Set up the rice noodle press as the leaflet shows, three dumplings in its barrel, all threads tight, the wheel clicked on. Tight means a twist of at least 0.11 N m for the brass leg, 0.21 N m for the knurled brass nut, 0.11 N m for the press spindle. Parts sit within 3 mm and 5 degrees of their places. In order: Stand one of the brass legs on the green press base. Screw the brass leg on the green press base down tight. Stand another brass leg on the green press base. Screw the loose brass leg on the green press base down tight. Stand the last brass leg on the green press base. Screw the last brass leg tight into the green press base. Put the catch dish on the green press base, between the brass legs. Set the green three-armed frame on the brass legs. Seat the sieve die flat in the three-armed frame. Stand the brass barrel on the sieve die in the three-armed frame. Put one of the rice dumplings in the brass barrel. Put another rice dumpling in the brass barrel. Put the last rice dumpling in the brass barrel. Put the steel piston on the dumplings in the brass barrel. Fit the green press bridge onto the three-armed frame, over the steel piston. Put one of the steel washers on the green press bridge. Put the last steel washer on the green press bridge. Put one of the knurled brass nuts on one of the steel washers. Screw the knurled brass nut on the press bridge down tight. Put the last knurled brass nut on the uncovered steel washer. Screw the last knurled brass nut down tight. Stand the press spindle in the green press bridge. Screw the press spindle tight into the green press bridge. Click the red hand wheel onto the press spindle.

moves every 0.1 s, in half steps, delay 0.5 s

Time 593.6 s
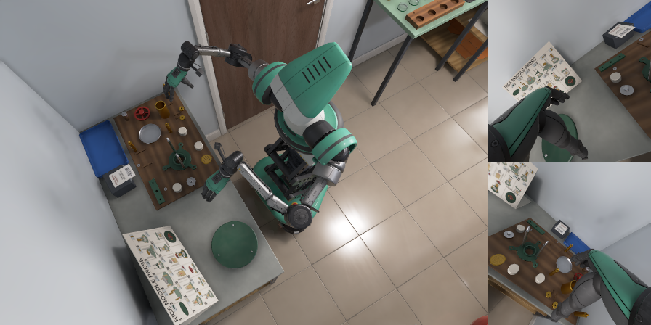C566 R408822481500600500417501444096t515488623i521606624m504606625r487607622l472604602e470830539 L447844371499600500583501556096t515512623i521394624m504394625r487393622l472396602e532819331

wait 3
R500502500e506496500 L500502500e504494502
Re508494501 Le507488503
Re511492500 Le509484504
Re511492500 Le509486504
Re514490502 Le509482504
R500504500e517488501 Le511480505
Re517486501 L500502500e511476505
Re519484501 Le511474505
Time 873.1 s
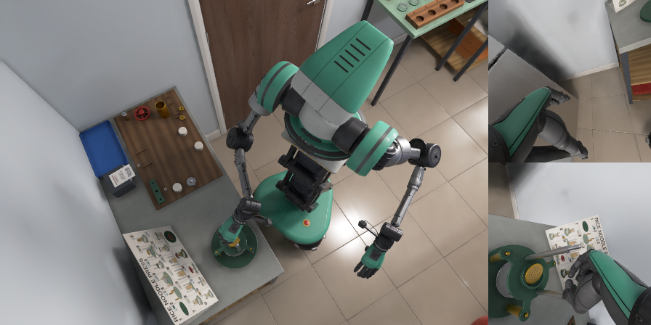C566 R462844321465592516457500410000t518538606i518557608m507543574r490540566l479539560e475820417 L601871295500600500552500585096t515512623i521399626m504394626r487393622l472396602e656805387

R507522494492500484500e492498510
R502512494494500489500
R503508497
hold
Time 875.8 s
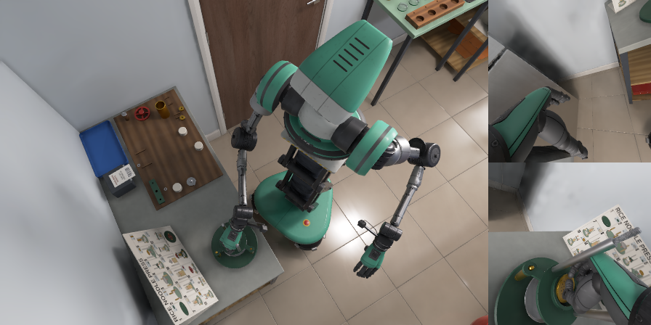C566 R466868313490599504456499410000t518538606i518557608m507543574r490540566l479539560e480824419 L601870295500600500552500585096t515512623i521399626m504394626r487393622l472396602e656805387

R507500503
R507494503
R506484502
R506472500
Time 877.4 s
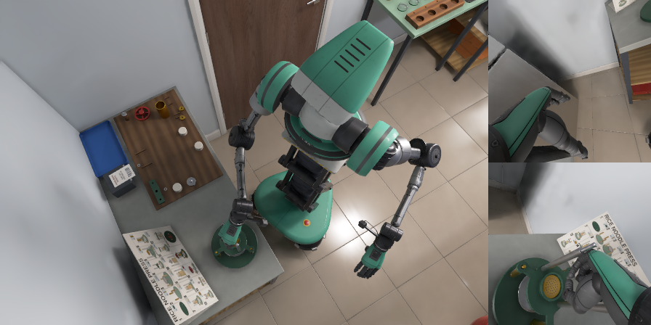C566 R465853317487599506458500409000t518538606i519556608m507543574r490540566l479539560e477823420 L601871295500600500552500585096t515512623i521399626m504394626r487393622l472396602e656805387

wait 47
Rt500499502i500502502m500500501
Rt500492509i498511511m499498509
Rt500476517i498528518m498511532
Rt500462516i501541514m498542547
Rt499463508i506536504m499555540
Rt499475501i506521498m501546519
Rt498487498i505509498m502524503
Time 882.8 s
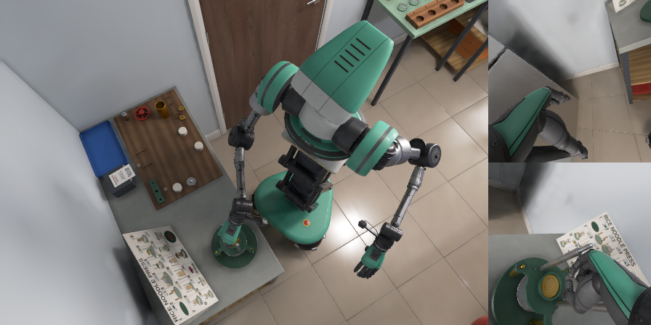C566 R465853317487599506458500409000t518536609i518559612m506543577r490540566l479539560e477823420 L601871295500600500552500585096t515512623i521399626m504394626r487393622l472396602e656805387

Rt498493498m502514499
hold
R499496502t499507501i500493501m500496500
R500488500t499511501i500488501m500488500
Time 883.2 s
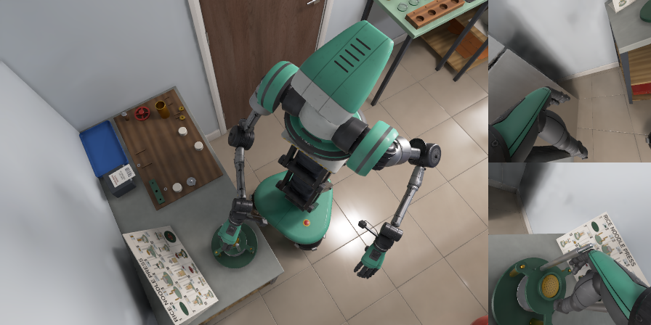C566 R465853317487599506458500409088t517495625i521602625m505592626r490540566l479539560e477823420 L601871295500600500552500585096t515512623i521399626m504394626r487393622l472396602e656805387

R500476500i500488500m500488500
R500460500t500507501i500495500m500495500
R497446501t500502500
R495432507500502500500t500507501i500497501m500497500l500500499
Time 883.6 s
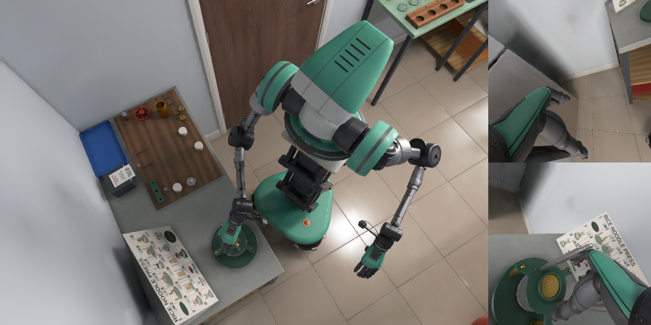C566 R465853317487599506458500409096t515490623i524604625m506604625r490540566l479539560e477823420 L601871295500600500552500585096t515512623i521399626m504394626r487393622l472396602e656805387

R492422514501504498500t500503500i500497500m500497500l501500500e478482491
R484420528501506498500t500503500i500498500m500498500e475482498
R476426542501508498500t500507500i500497500m500497500r500501498l500501498e476486510
R467438558500510500500t500501500i501500500m500499500r500501500l500501500
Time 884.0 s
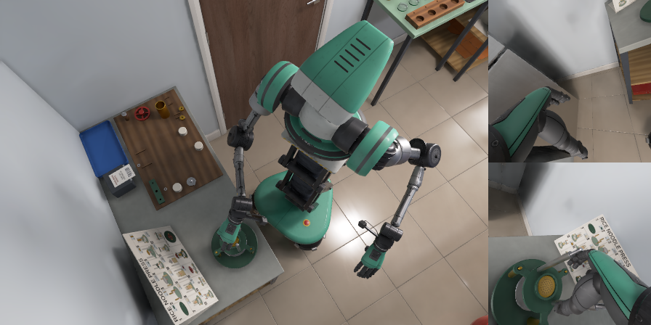C566 R465845317487599506458500409078t515501624i524594625m506593625r490540566l479539560e475821418 L601871295500600500552500585096t515512623i521399626m504394626r487393622l472396602e656805387

R462454571501512498500t500498500r500500501l500500501
R455474581499516497500i500501500m500501500l500500501
R451490588499516497500
R449506591501516498500
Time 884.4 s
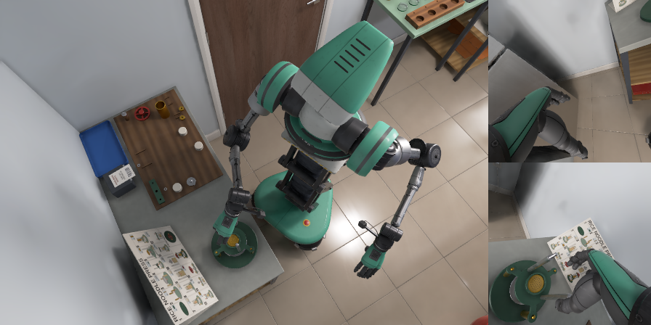C566 R462828323488599506454500411070t515505625i523591626m506590625r490540565l479539559e471818418 L601871295500600500552500585096t515512623i521399626m504394626r487393622l472396602e656805387

R449516591501516498500
R449522591501518498500l500499500
R449524591501518498500
R449524591501516498500
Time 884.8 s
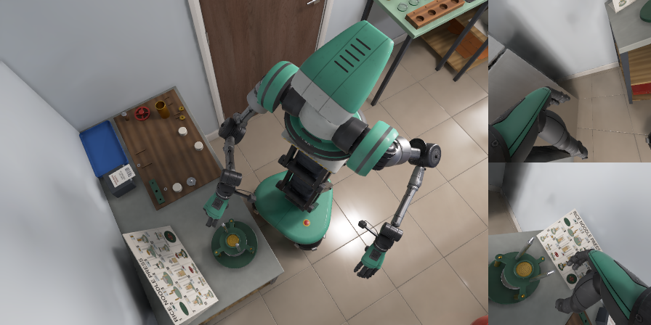C566 R453822340490599506445499417071t515504625i524591626m506590625r490540566l479540559e466819430 L601871295500600500552500585096t515512623i521399626m504394626r487393622l472396602e656805387

R451524592499516497500
R451524592498516499500
R449524591500516500500
R449524591501516498500
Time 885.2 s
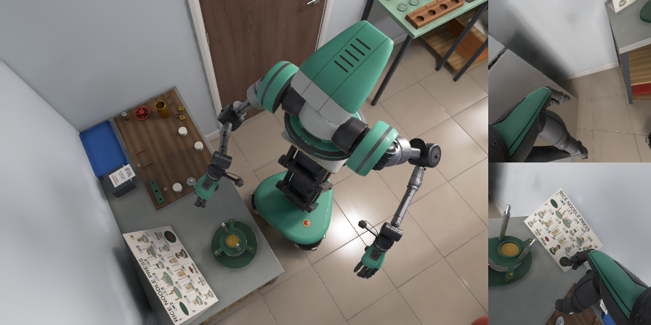C566 R441826360492599506434500425072t515504625i524591626m506590625r490540566l478539559e466821449 L601871295500600500552500585096t515512623i521399626m504394626r487393622l472396602e656805387

R450524590501518498500
R450524590498518499500
R452524590498516499500
R451524592500516500500
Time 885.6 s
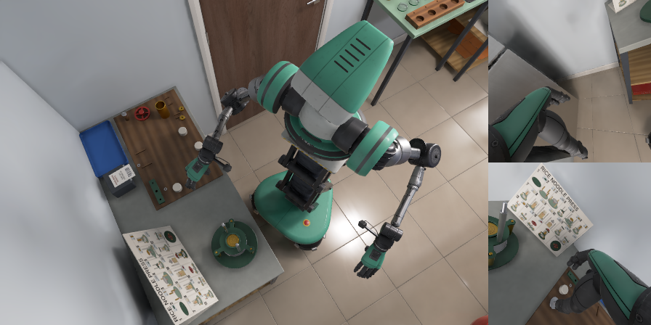C566 R431831380494600506426499433072t515504625i524591626m506590625r490540566l478539559e470819469 L601871295500600500552500585096t515512623i521399626m504394626r487393622l472396602e656805387

R449524591500516500500
R450524590500516500500
R452526590500518500500
R451524592498518499500
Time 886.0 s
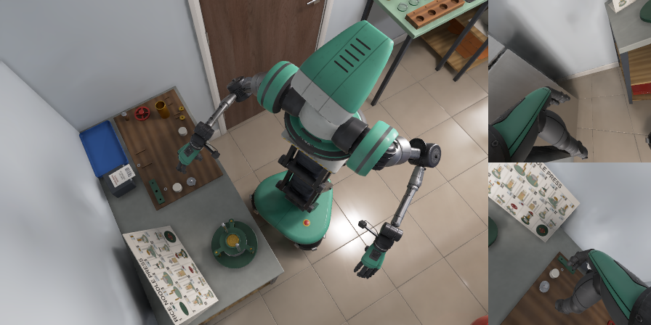C566 R420837400496600505418500443072t515504625i524591626m506590625r490540566l478539559e478818482 L601871295500600500552500585096t515512623i521399626m504394626r487393622l472396602e656805387

R449524591498516499500
R449524591500516500500
R452524590500518500500
R452524590499518502500
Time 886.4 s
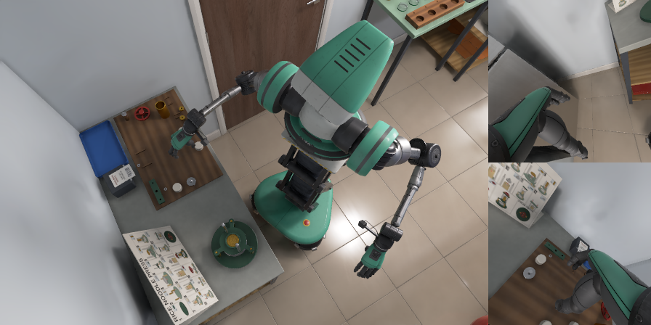C566 R409842420497600505411500454072t515504625i524591626m506590625r490540566l478539559e486818489 L601871295500600500552500585096t515512623i521399626m504394626r487393622l472396602e656805387

R449524591499516502500
R449524591498516499500
R449522591500518500500
R451522592499518502500
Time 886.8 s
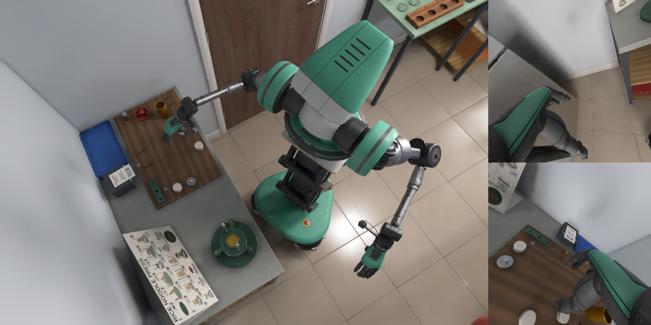C566 R398848440499600504406500465072t515504625i524591626m506590625r490540566l478539559e490817491 L601871295500600500552500585096t515512623i521399626m504394626r487393622l472396602e656805387

R452524590499516502500
R452522590499516502500
R451522592500518500500
R452524590500518500500
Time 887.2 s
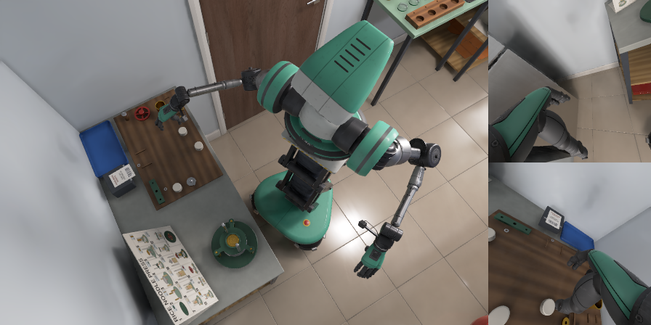C566 R387853460500600503403500477072t515504625i524591626m506590625r490540566l478539559e489816492 L601871295500600500552500585096t515512623i521399626m504394626r487393622l472396602e656805387

R454526585499516502500
R461526573499512502500
R468522556501510503500
R478518536502508501500
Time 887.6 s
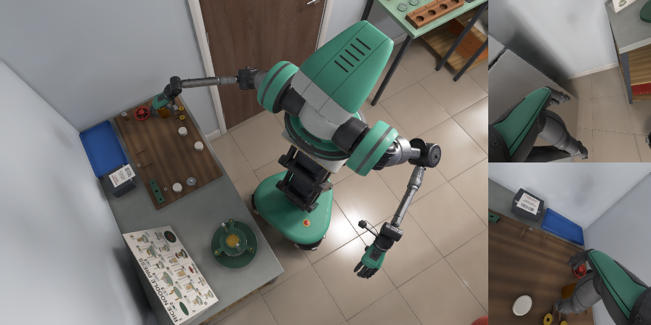C566 R376859480500600501401501490072t515504625i524591626m506590625r490540566l478539559e483814491 L601871295500600500552500585096t515512623i521399626m504394626r487393622l472396602e656805387

R487516521
R494508510502502501500
hold
hold
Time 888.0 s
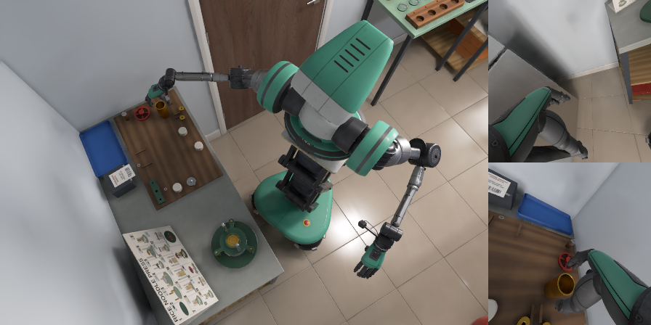C566 R367865496500600499400500499072t515504625i524591626m506590625r490540566l478539559e474810489 L601871295500600500552500585096t515512623i521399626m504394626r487393622l472396602e656805387

hold
R501500498
hold
hold
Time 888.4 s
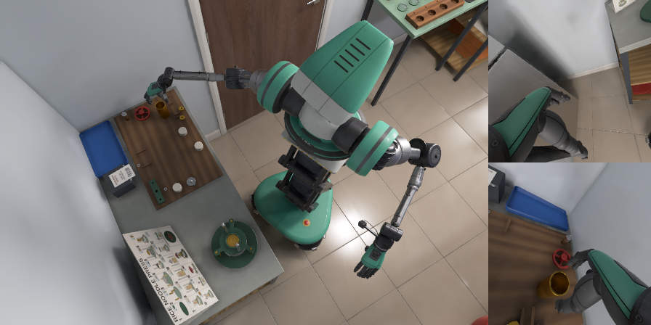C566 R366867499500600500400500501072t515504625i524591626m506590625r490540566l478539559e472808488 L601871295500600500552500585096t515512623i521399626m504394626r487393622l472396602e656805387

hold
R501504498
R502510496
R502520496
R502526496
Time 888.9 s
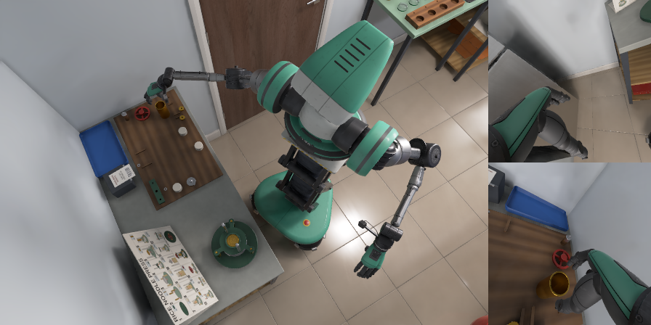C566 R366867499500600500400500501072t515504625i524591626m506590625r490540566l478539559e472809488 L601871295500600500552500585096t515512623i521399626m504394626r487393622l472396602e656805387

R502532496
R501532498t500502500i500498500m500497500
R500526500t500501500i500499500m500499500
R500518500t500507500i500497500m500496500r500501498l501501499
Rt500502500i500497500m500498500r500501500l501500500
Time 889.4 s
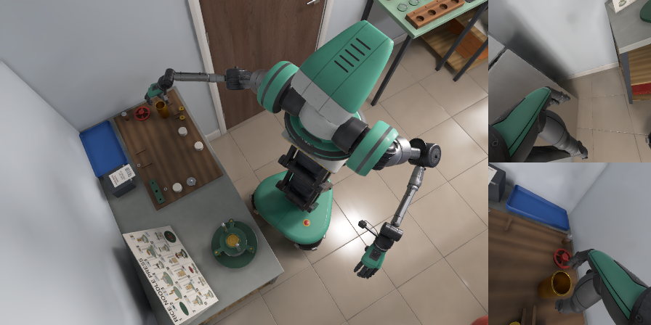C566 R366870498500600500400500501072t515504625i524591626m506590625r490540566l478539559e472809487 L601871295500600500552500585096t515512623i521399626m504394626r487393622l472396602e656805387

R500502500t500505500m500496500r500500499
Rt500499500i500499500m500499500r500500501l500500501
Rt500503500i500496500m500495500
Rt500503500i500496500m500495500
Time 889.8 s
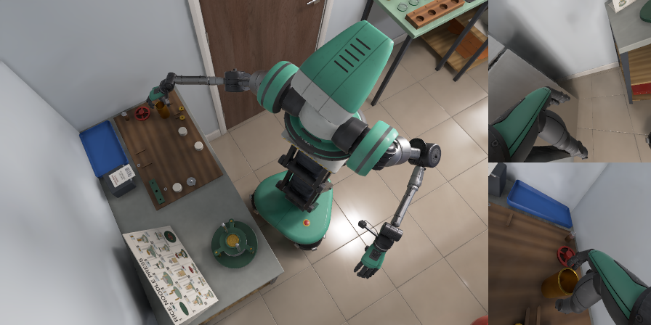C566 R366876498500600500400500501070t515505625i524589626m506589625r490540566l478539559e470810484 L601871295500600500552500585096t515512623i521399626m504394626r487393622l472396602e656805387

Ri500496500m500495500
Rt500504500i500496500m500495500
Rt500504500i500495500m500495500
Rt500504500i500495500m500500499
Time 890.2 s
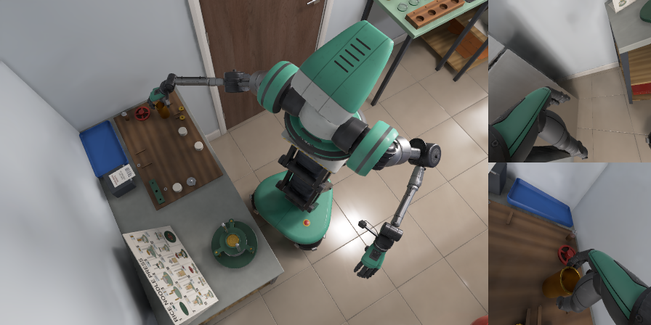C566 R366877497500600500400500501062t515509625i524586626m506585625r490540566l479539560e470810484 L601871295500600500552500585096t515512623i521399626m504394626r487393622l472396602e656805387

Rt500504500i500495500m500501500
Ri500498499m500497499
Rt501510499i500495499m500492499r500500497l500500498
Rt501516497i499492499m500490498
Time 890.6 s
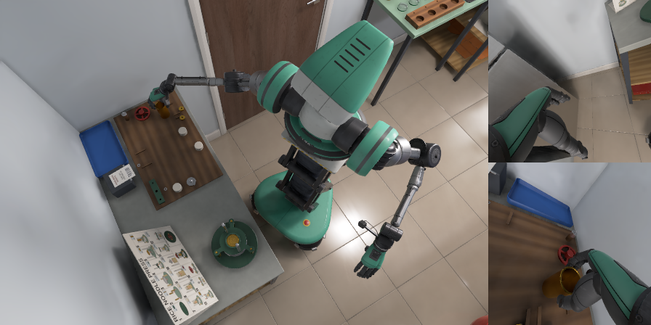C566 R366877497500600500400500501052t515513625i524580626m506580626r490541566l479539560e470810484 L601871295500600500552500585096t515512623i521399626m504394626r487393622l472396602e656805387

Rt501517497i499491499l501500497
Rt501517497i499490499m500490498r500500497l501501497
hold
Rr500500497l500500498
Rr500500497l500500498
hold
R503490499r500501497l500501498
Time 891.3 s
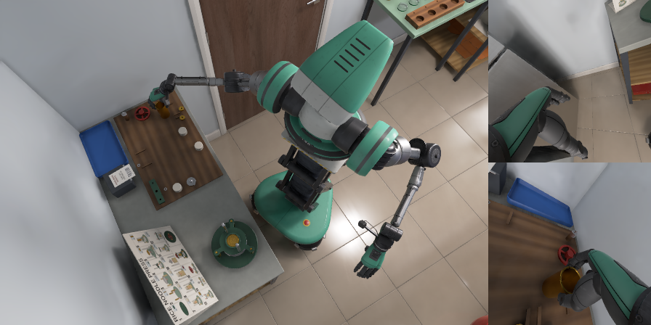C566 R366877497500600500400500501049t515516624i524579625m506579625r490540563l479539557e470810484 L601871295500600500552500585096t515512623i521399626m504394626r487393622l472396602e656805387

R505478493
R508466482499496502500
R516458466499492502500t501518497r499501498l500501498
R529452447500490500500
R535450430500486500500
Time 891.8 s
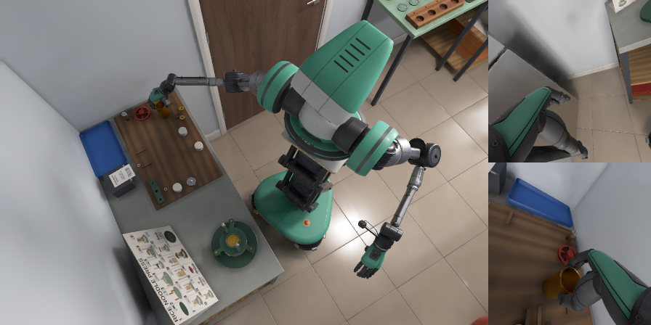C566 R366877497500600500400500501048t515516624i524579625m506579625r491540559l479540554e471810484 L601871295500600500552500585096t515512623i521399626m504394626r487393622l472396602e656805387

R542452420498484499500
R547458413498482499500e539510516
R548458410498480499500
R549460408498480499500
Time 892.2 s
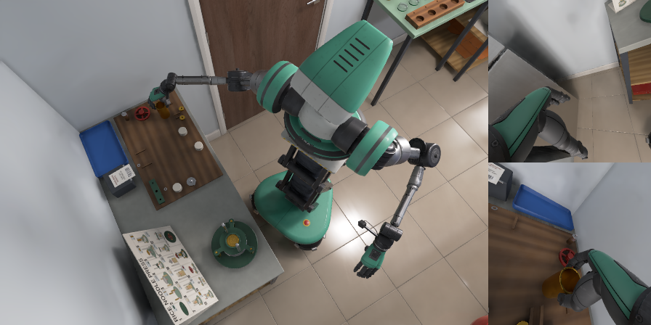C566 R369871492500600500400500498048t515515624i524578625m506579625r490542557l478541552e478813488 L601871295500600500552500585096t515512623i521399626m504394626r487393622l472396602e656805387

R549460408498482499500
R549458408499482497500
R548458410499482497500
R546460409498480499500
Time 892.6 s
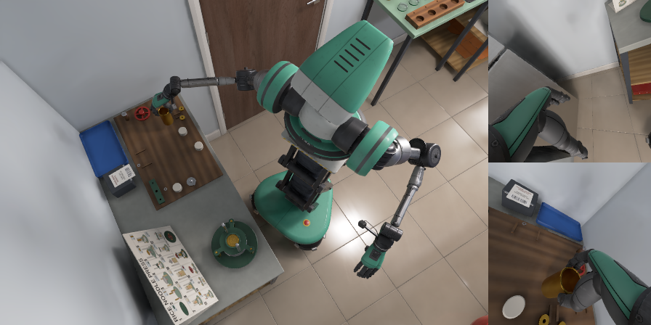C566 R378861475499600501401499486048t515515624i524578625m506579625r490542556l478542551e487816491 L601871295500600500552500585096t515512623i521399626m504394626r487393622l472396602e656805387

R548460410498480499500
R548458410498482499500
R549458408498482499500
R549458408500480500500e477494497
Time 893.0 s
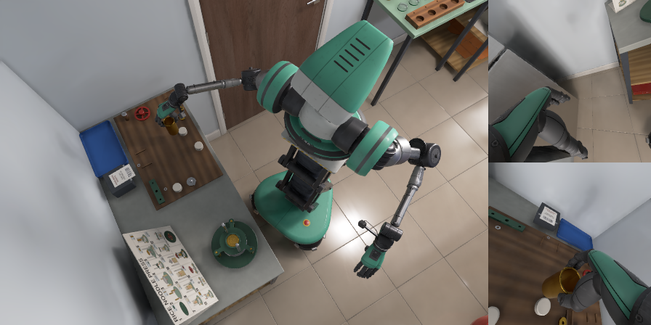C566 R389853456500600500404500473048t515515624i524578625m506579625r490542556l478542551e491817492 L601871295500600500552500585096t515512623i521399626m504394626r487393622l472396602e656805387

R548458410501482498500e472492495
R548460411499482497500e466494488
R546458411498482499500e463492485
R548460410500482500500
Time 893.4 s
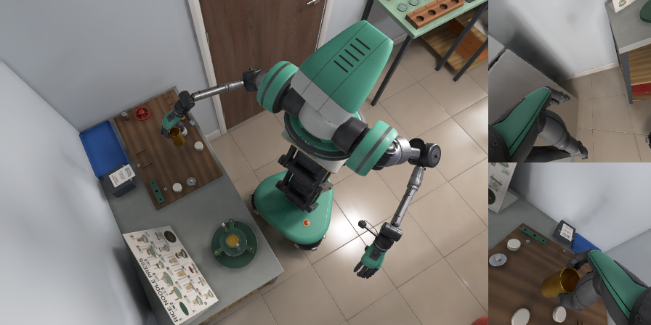C566 R400845437499600500408499460048t515515624i524578625m506579625r490542556l478542551e490818491 L601871295500600500552500585096t515512623i521399626m504394626r487393622l472396602e656805387

R548458410500482500500
R549458412498482499500
R549458412498482499500
R549460412498482499500
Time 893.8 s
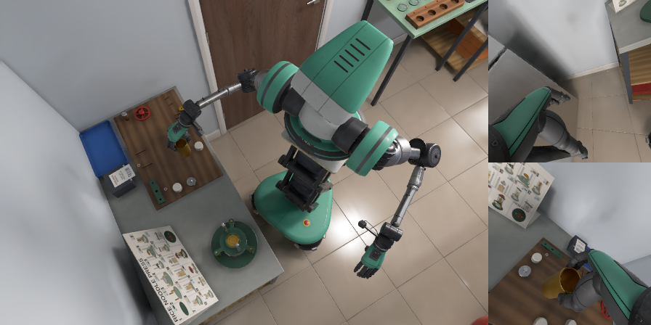C566 R410837417500600500415500447048t515515624i524578625m506579625r490542556l478542551e483816489 L601871295500600500552500585096t515512623i521399626m504394626r487393622l472396602e656805387

R548460411498482499500
R548458411498482499500
R548458411498482499500
R550460410498482499500
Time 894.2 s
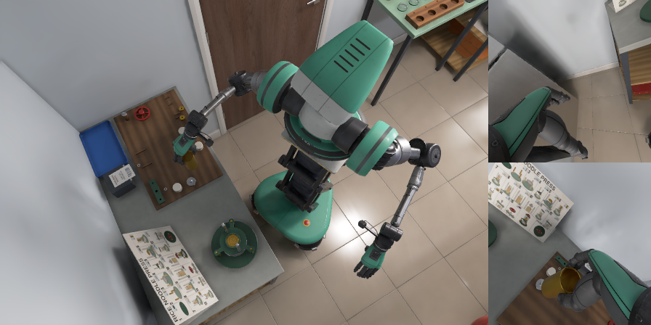C566 R421828398500600500423500436048t515515624i524578625m506579625r490542556l478542551e472814482 L601871295500600500552500585096t515512623i521399626m504394626r487393622l472396602e656805387

R550460410500482500500
R550458410500482500500
R548458410498482499500
R549460412498482499500
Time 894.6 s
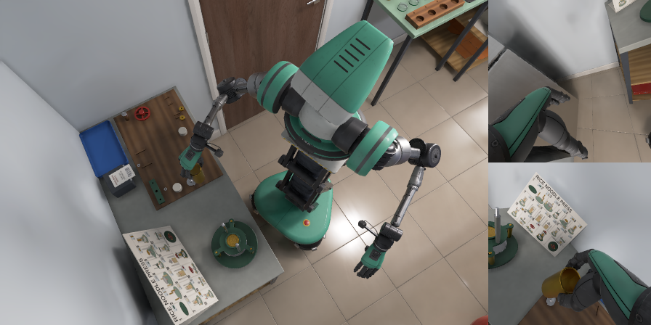C566 R432820379499600500432500426048t515515624i524578625m506579625r490542556l478542551e461812468 L601871295500600500552500585096t515512623i521399626m504394626r487393622l472396602e656805387

R549464412498482499500
R550470410498482499500
R551478409498480499500
R551486409498480499500
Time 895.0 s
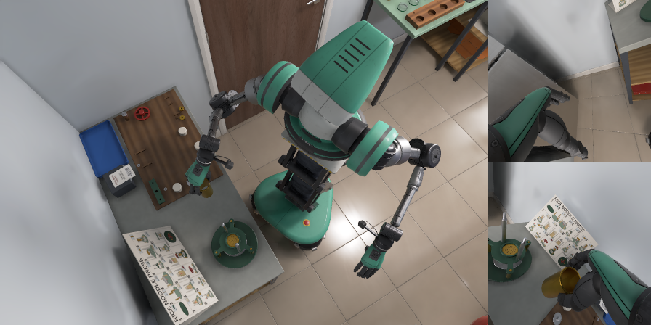C566 R442812359499600501443500418048t515515624i524578625m506579625r490542556l478542551e456811447 L601871295500600500552500585096t515512623i521399626m504394626r487393622l472396602e656805387

R546500415497484501500
R542514424497486501500
R533530442498488499500
R523544460498490499500
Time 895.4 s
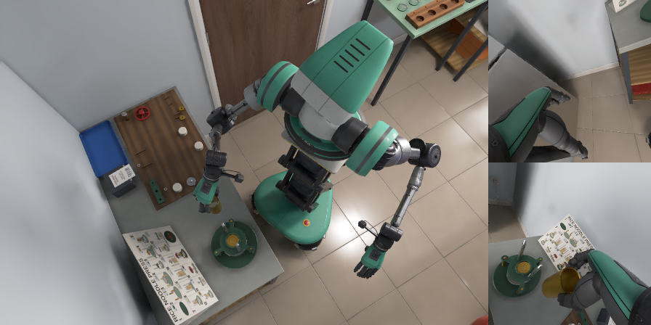C566 R453806340500600501455501411048t515515624i524578625m506579625r490542556l478542551e457807427 L601871295500600500552500585096t515512623i521399626m504394626r487393622l472396602e656805387

R514558478
R506568492
R502572501
R498574504
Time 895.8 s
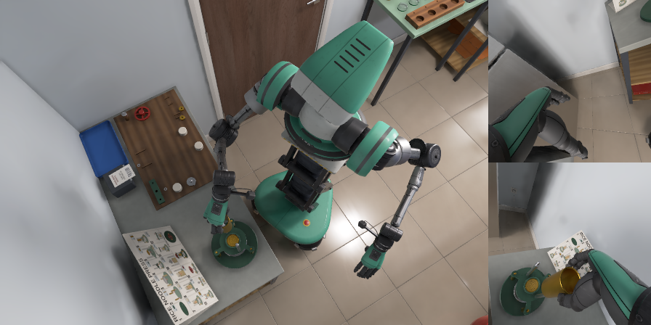C566 R463807322500600501466501406048t515515624i524578625m506579625r490542556l478542551e461805414 L601871295500600500552500585096t515512623i521399626m504394626r487393622l472396602e656805387

R499572502
R501572503
R501564503500498500500
R499554502
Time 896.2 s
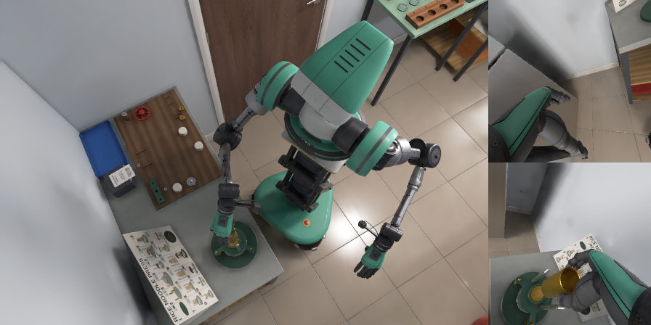C566 R466821317500600501470500405048t515515624i524578625m506579625r490542556l478542551e464811417 L601871295500600500552500585096t515512623i521399626m504394626r487393622l472396602e656805387

R499540502
R501528503
R501514503
hold
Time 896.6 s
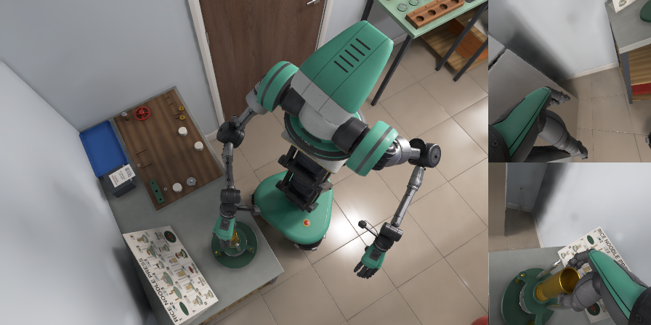C566 R466837317500600500470500405048t515515624i524578625m506579625r490542556l478542551e467816421 L601871295500600500552500585096t515512623i521399626m504394626r487393622l472396602e656805387

hold
hold
hold
hold
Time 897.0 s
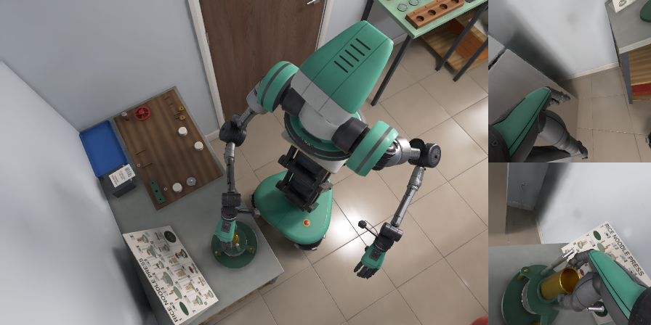C566 R466846317500600501470501405048t515515624i524578625m506579625r490542556l478542551e468818423 L601871295500600500552500585096t515512623i521399626m504394626r487393622l472396602e656805387

hold
hold
hold
hold
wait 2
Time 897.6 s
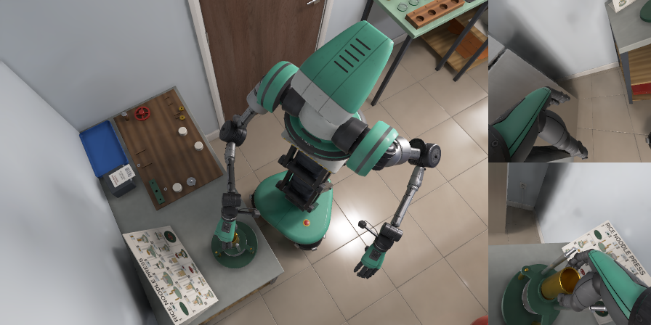C566 R466846317500600500470500405048t515515624i524578625m506579625r490542556l478542551e468818423 L601871295500600500552500585096t515512623i521399626m504394626r487393622l472396602e656805387

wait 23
R500496500
R498496499507500499500
R497498497514500497500
R497502492514500497500
R498504490512500496500
R497502492
R498498490
R499498493
R498496495
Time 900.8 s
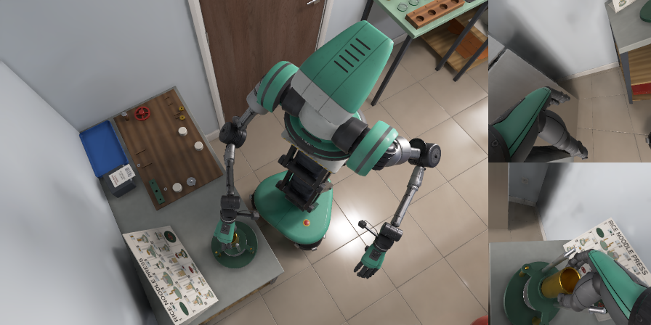C566 R465847316502600508470508405048t515515624i524578625m506579625r490542556l478542551e468816419 L601871295500600500552500585096t515512623i521399626m504394626r487393622l472396602e656805387

R500496500495500502500
R502496505490500504500
R502498510488500504500
R502498510488500504500
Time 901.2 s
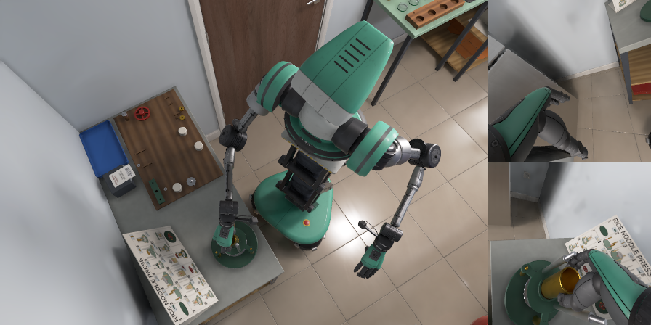C566 R465848315503599511470512405048t515515624i524578625m506578625r490542556l478542551e469815416 L601871295500600500552500585096t515512623i521399626m504394626r487393622l472396602e656805387

R505500509490500504500
R505500509492500503500
R505502509496500500500
R501504507
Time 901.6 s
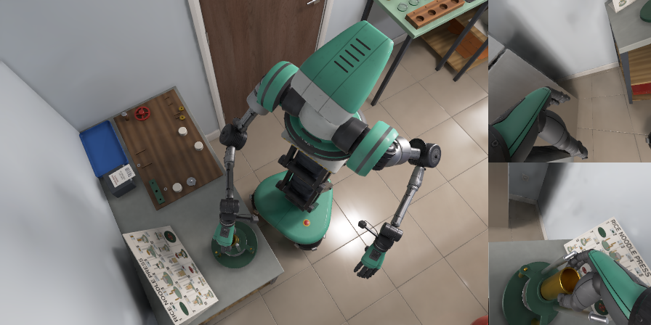C566 R465847315501600506470506405048t515515624i524578625m506578625r490542556l478542551e469817419 L601871295500600500552500585096t515512623i521399626m504394626r487393622l472396602e656805387

R500502506
hold
hold
R502498501
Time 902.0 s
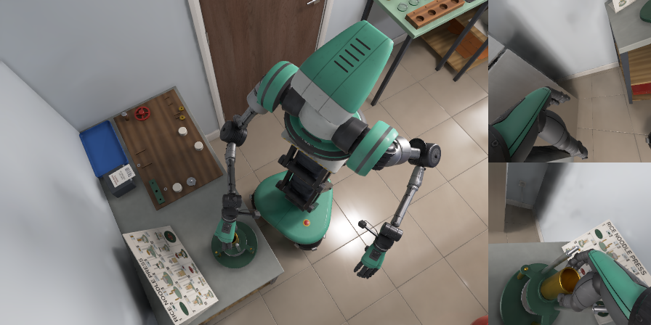C566 R466848317499600500470500405048t515515624i524578625m506578625r490542556l478542551e469819424 L601871295500600500552500585096t515512623i521399626m504394626r487393622l472396602e656805387

hold
hold
Rt501514498i498493499m500492498r500501500
Rt500505500i499497500m500497500
Rt500499500i500501500m500501500r500499500
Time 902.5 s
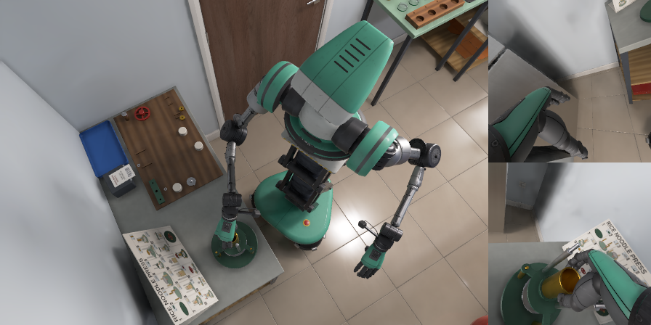C566 R465849318499600500470499405048t515515624i524578625m506578625r490542556l478542551e469819425 L601871295500600500552500585096t515512623i521399626m504394626r487393622l472396602e656805387

Rt500499500r500499500
Rt500499500i501502500m500502500
Rt500499500i500503500m500503500
Rt500495500i500505500m500505500r500500501l500500501
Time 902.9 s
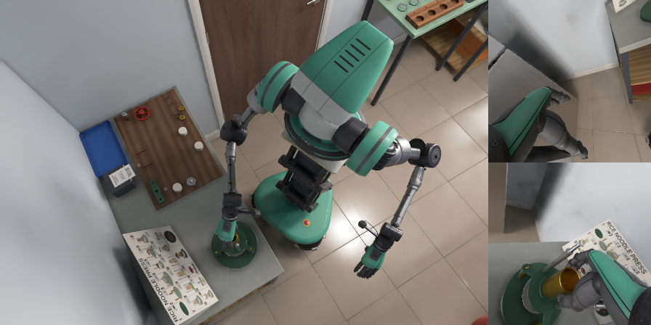C566 R466849318499600500470499405049t515514625i523578625m506578625r490542556l478542551e469819425 L601871295500600500552500585096t515512623i521399626m504394626r487393622l472396602e656805387

Rt500494500i500506500m500506500r500500503l500499504
Rt500496500i500504500r500499503l500499503
Rr500499507l501498505
Rr500499505l500499503
Rr500500504l500500503
